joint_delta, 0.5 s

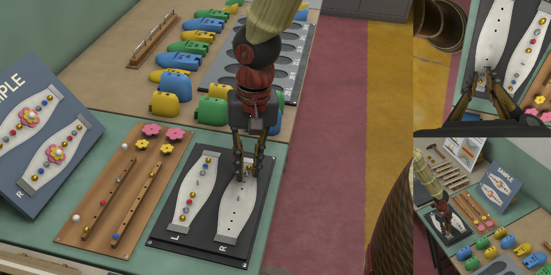R joints 22 13 44 104 0 19 53, 441 -163 36, 0 0 -100, 96 26 0, 21. Torso joints 254. Camera 362 523 651, 19 -77 -62, -97 -23 0

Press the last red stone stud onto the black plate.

R494478485509500528506500
